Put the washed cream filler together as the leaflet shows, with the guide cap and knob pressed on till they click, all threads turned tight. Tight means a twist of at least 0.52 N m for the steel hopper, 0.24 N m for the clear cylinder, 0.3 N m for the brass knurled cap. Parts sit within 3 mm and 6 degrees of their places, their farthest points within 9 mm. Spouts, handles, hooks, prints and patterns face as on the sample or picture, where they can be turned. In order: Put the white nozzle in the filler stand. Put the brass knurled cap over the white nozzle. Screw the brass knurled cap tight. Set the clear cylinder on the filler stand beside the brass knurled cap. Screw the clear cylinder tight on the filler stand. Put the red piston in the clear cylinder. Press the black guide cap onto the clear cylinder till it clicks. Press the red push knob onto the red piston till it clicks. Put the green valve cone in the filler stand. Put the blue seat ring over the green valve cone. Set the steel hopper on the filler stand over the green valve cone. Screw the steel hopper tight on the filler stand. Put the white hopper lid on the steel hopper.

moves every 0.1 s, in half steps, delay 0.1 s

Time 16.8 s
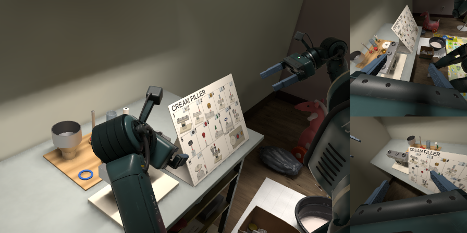C531 R579592469417555490495512599110e661627465 L499595383532556577582524448110e514610290

hold
B504501503
B514503511
B528506522
B541509533
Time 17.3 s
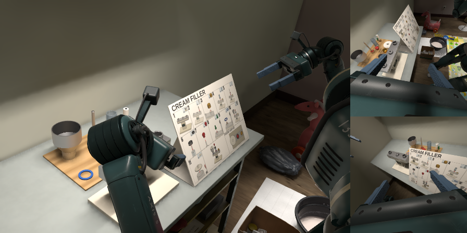C531 R570592469417554487492512599110e652627467 L493595380529556578584525451110e511610288

B551511541
B558513546
B561514548
B560514548
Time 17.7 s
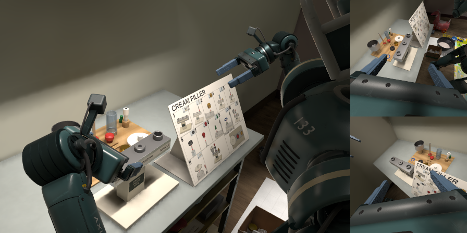C531 R532592466420555476479512597110e614627476 L467595368519556581589524462110e497610279

B554513544
B546511537
B536508529
B523505519
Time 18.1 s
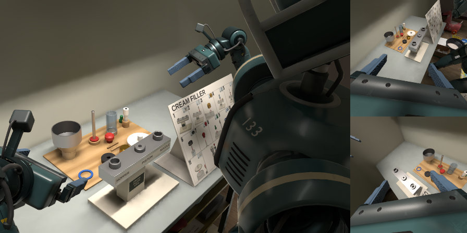C531 R499592459423555467469512594110e580627478 L446595354510555583593524473110e487610269

B510502508
hold
hold
hold
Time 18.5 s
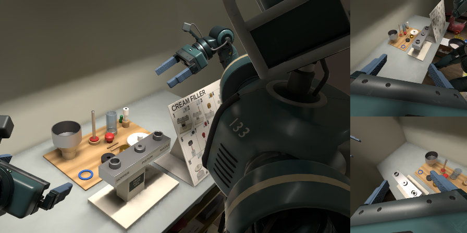C531 R496592458423555466467512594110e576627478 L445595353509556583593524474110e485610268

hold
hold
hold
hold
R496502502501500497500
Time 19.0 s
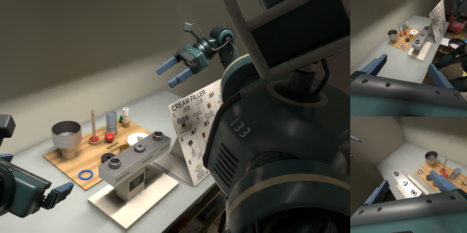C531 R496592458423555466467512594110e576627478 L444595353509556583593524474110e485610268

R489508505506500493500
R481518511511502486500
R473528517515502480500e486462536
R465536525521504474500e479450543
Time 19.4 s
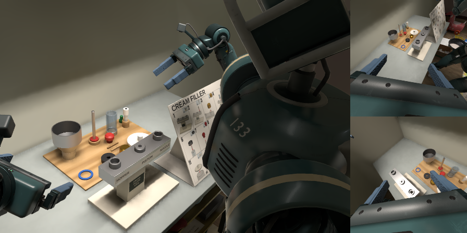C531 R492596460429564471469509595110e575622483 L444595353509556583593524474110e485610268

R464544535529506468500e477436549
R465550543534508464500e474422552
R470552550538510464500e471418547
R474550557543512464500e470412543
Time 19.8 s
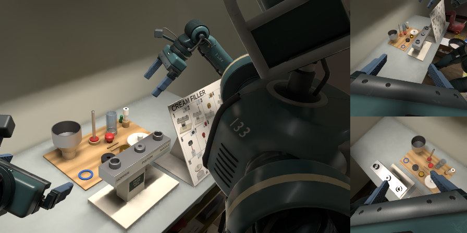C531 R485606469447584492475493596110e570606494 L444595353509556583593524474110e485610268

R481542562544512468500e470414534
R489534565544512472500e474424525
R495526560540512477500e475434518
R500516551532510483500
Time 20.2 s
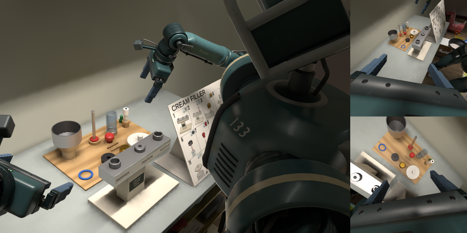C531 R482614482466591524479468592110e564589500 L444595353509556583593524474110e485610268

R501508535523506487500
R500504520513502494500
hold
R501500502500500500500
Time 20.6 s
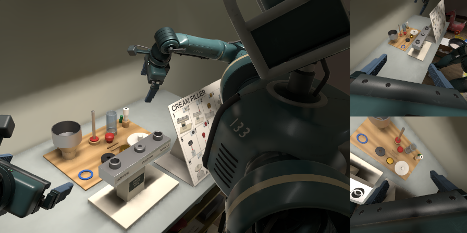C531 R482615487472590535480459589110e562584501 L444595353509556583593524474110e485610268

R500500500
hold
hold
R499502503500504500500
R497504508496508502500
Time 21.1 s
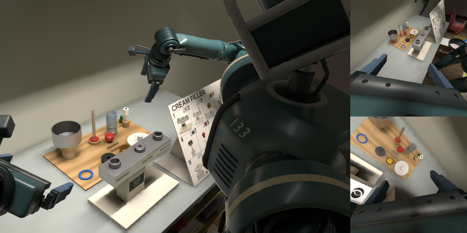C531 R482615487473590535480459589110e562584501 L444595353509556583593524474110e485610268

R495508513493514503500
R492512520492522506500e497512499
R489518523490530507500e493514499
R485522529486534509500e488516497
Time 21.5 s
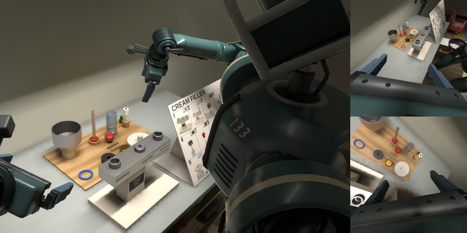C531 R480618491475591534496464593110e561586501 L444595353509556583593524474110e485610268

R483528535484540508500e493516499
R482532537484546508500e488518499
R480536538485548510500e486518498
R480540541485552510500e481520498
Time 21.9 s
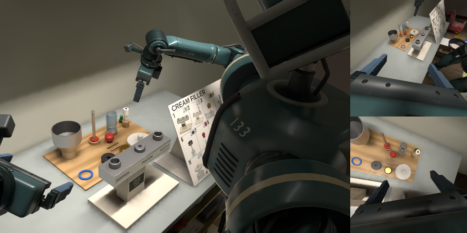C531 R476625499479593530528477593110e559589500 L444595353509556583593524474110e485610268

R480542541486554509500e479522497
R477544540486556509500e474518497
R477546540488556508500e470512497
R477544540493556508500e470510497
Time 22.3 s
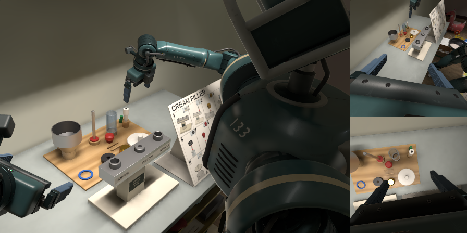C531 R471634508486595527565489576110e553593500 L444595353509556583593524474110e485610268

R476540538494554507500e465508497
R476536538496552506500e465504497
R479530539501550506500e465500497
R480526538503548505500e467496496
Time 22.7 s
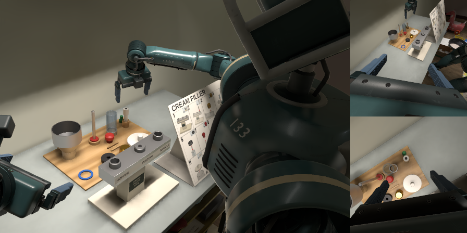C531 R466642516492596528589494545110e545594499 L444595353509556583593524474110e485610268

R481520535505544506500e467494496
R483514535505540506500e470490497
R487508533507536506500e474490497
R490502531507532506500e479492497
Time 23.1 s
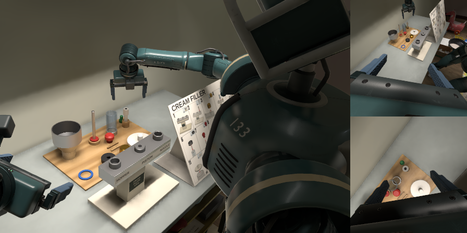C531 R462645524498594533599497516110e538593498 L444595353509556583593524474110e485610268

R492500526507526506500e481492498
R493498523506520504500e488492497
R495498518506514504500e490496498
R498498510504508503500e496496500
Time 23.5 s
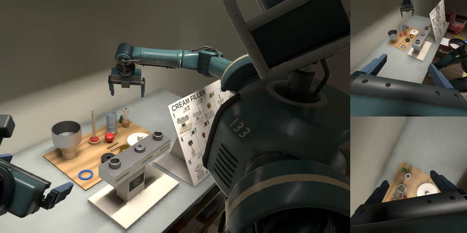C531 R461645528500593537600500500110e535591497 L444595353509556583593524474110e485609268

R499500503
hold
hold
R498508501500500500460
R498518501500500500460
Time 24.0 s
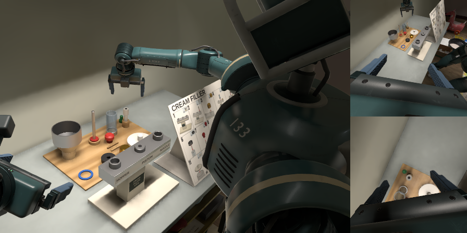C531 R461645529500593537600500498110e535591497 L444595353509556583593524474110e485610268

R498522501500500500460
R498522501500500500460
R498522501500500500460
R498522501500500500463
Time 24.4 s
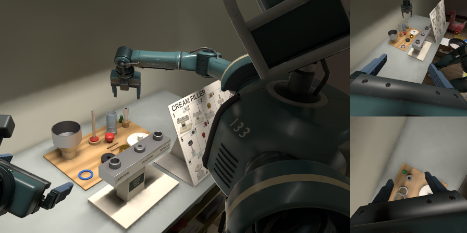C531 R460649529500593537600500498074e534593497 L444595353509556583593524474110e485610268

R498520501
R496520502
R496522500
R498524501
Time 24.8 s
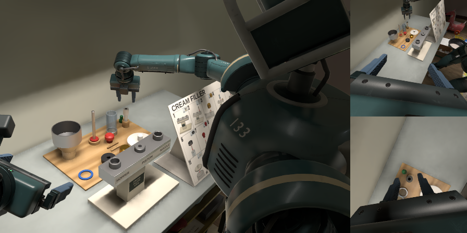C531 R459654529500593537600500498042e533595496 L444595353509556583593524474110e485610268

R500532500502500499500
R500540500
R500538500
R500530500
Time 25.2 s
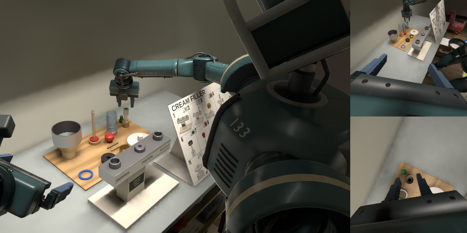C531 R459661529501593538600500498042e531597495 L444595353509556583593524474110e485610268

R500516500
hold
hold
R500500500500500500478
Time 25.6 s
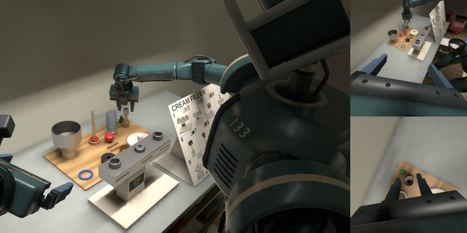C531 R459664529501593538600500498042e531598494 L444595353509556583593524474110e485610268

hold
hold
hold
hold
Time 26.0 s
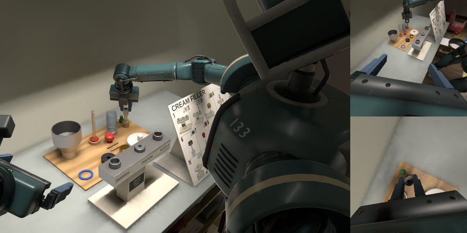C531 R459664529501593538600500498022e531598494 L444595353509556583593524474110e485610268

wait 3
R500484500
R500468500
R500452500
R502444495
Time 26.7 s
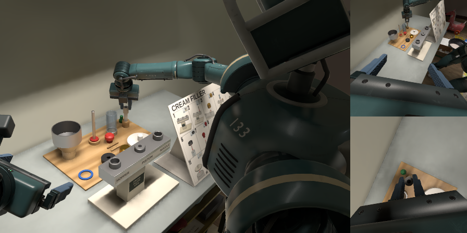C531 R459660529501593538600500498022e532596495 L444595353509556583593524474110e485610268

R506440480502500504500
R512436461506500508500
R520438440510500511500
R524442424511500515500
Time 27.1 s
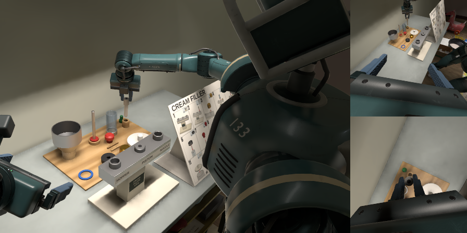C531 R461647524497591541600504498022e539591499 L444595353509556583593524474110e485610268

R526450415510498515500
R529454411507498514500
R530458408503500512500
R531458408501500511500
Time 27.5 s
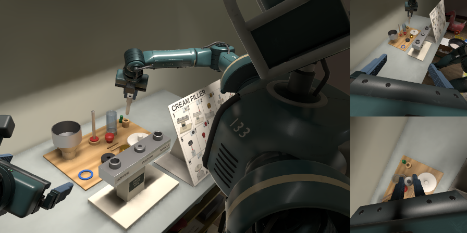C531 R467636506487587547599515500022e547586501 L444595353509556583593524474110e485610268

R531458406499500507500
R532458405497502504500
R531460403493504499500
R533462407491504495500
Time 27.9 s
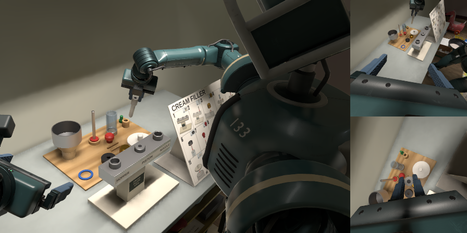C531 R475627486483587547598519499022e546585500 L444595353509556583593524474110e485610268

R528468420492504493500e459510493
R523474436494502492500e459498493
R519476442493502490500e461476497
R519476442493504490500e457456494
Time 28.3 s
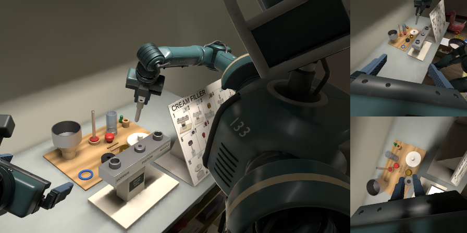C531 R481620470488590543599514497022e538584499 L444595353509556583593524474110e485610268

R521474441495504489500e459444493 Le501498497
R524476440495504489500e459442488 Le501498497
R524476440495504489500e457448485
R524476438495504489500e453454480
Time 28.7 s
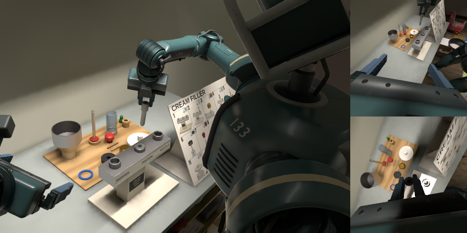C531 R486615458497592539600506493022e529573497 L444595353509556583593524474110e485609268

R523484445496502491500e459462479
R517496461497502495500e470480483
R509504478498502496500e481490489
R504504489
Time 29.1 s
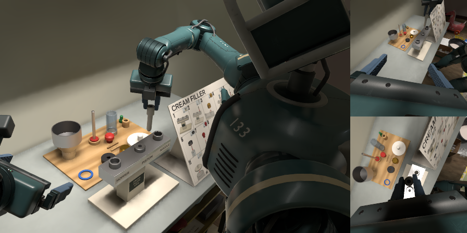C531 R490613448503593538600501492022e522567494 L444595353509556583593524474110e485609268

hold
hold
hold
hold
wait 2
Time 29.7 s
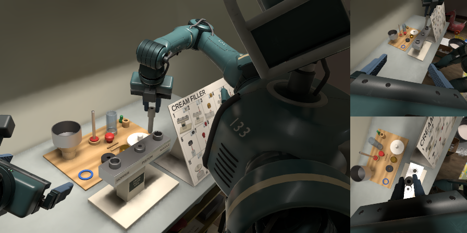C531 R490613447503593537600500491022e522567494 L444595353509556583593524474110e485609268

R509504509e517494507
R520508519e532490511
R529510524e539492512
R528512522502498499500e537494513
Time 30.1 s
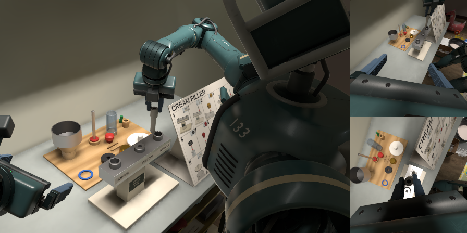C531 R494615450503593537600500491022e527566496 L444595353509556583593524474110e485609268

R518516514
R507522506
R503532501
R501540502
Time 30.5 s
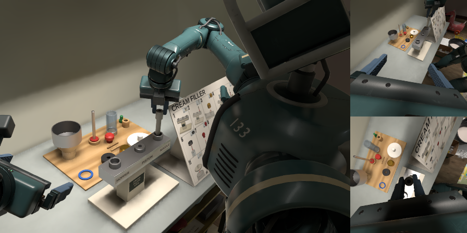C531 R496619452503592538600500492022e530567497 L444595353509556583593524474110e485609268

R501548502
R500552500
R500552500
R500548500
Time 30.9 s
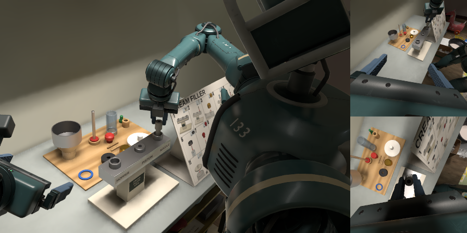C531 R496630452503592538600500492022e529571497 L444595353509556583593524474110e485609268

R500538500
R500526500
R501520502500500500497
hold
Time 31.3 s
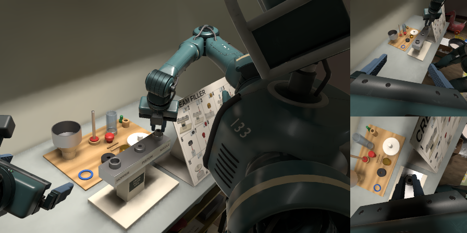C531 R496634452503592539600500492019e529573497 L445595352509555583593524474110e485609268

hold
R502520504497500499497
hold
R502520504497500499497
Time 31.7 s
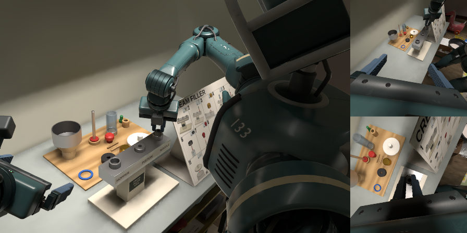C531 R496634452503592538600501492015e529573497 L445595352509555583593524474110e486609268

hold
R502520504499500498497
hold
R502520504499500498497
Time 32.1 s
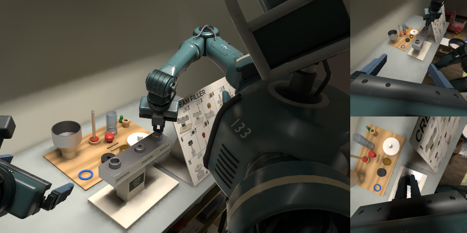C531 R496634452503592539600500492010e529573497 L444595352509555583593524474110e485609268

hold
R499502503500500500497
hold
hold
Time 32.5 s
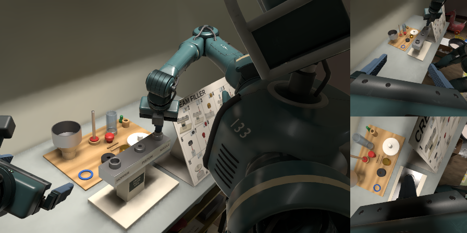C531 R496634452503592539600500492000e528573497 L444595353509556583593524474110e485609268

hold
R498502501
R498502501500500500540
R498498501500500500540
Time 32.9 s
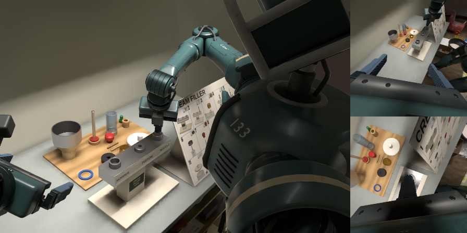C531 R496634452503592539600500492000e528573497 L444595353509556583593524474110e485609268

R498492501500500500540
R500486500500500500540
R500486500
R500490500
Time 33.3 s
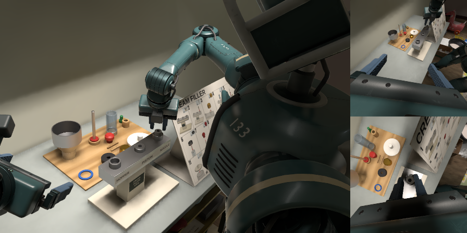C531 R496631452503592539600500492037e529572497 L444595353509556583593524474110e485609268

hold
hold
hold
R498486501499500498500
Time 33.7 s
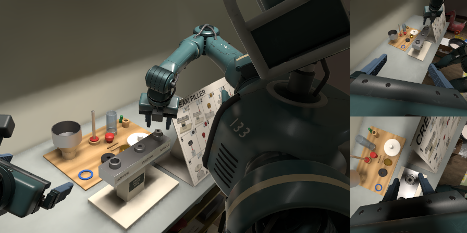C531 R496631452503592539600500492050e529572497 L444595353509556583593524474110e485609268

R495474503499500498513
R480474505498498501500
R465486510497496504500
R445508515496492506500
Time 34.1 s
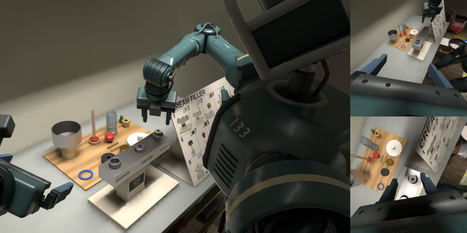C531 R492626453502593537600501494063e529571497 L444595353509556583593524474110e485609268

R430530520496490511500
R422548526493486512500
R420558536490484511500
R431562550488484508500e519514507
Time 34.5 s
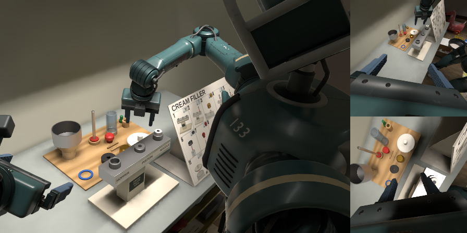C531 R476635458492594532600508502063e529574497 L444595353509556583593524474110e485609268

R444564564486484504500e526512508
R459566573484486499500
R473570575481486493500
R483580566477486489500
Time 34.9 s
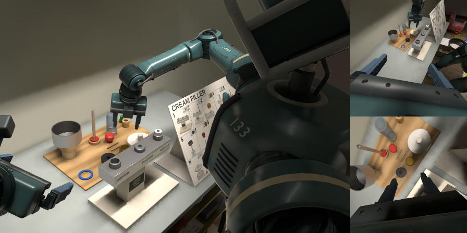C531 R466649473490598520599508512063e534577499 L444595353509556583593524474110e486609268

R490586549476486487500
R495586531478488486500
R499576516481492489500
R500556504488496494500
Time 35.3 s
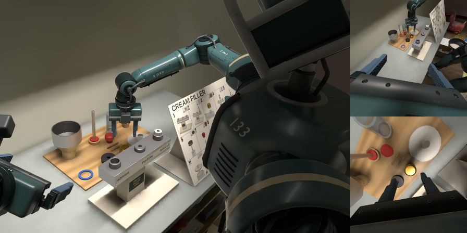C531 R464666480499600503598501519063e531581498 L444595353509556583593524474110e486609268

R501538502494498496500
R500518500497498499500
R500506500
hold
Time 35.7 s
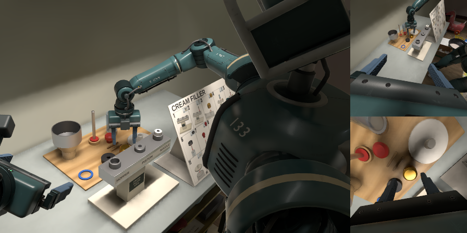C531 R464671480500600500598500520063e530583497 L444595353509556583593524474110e485609268

hold
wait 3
R504510500
R507524501500500500496
R507536501e489504496
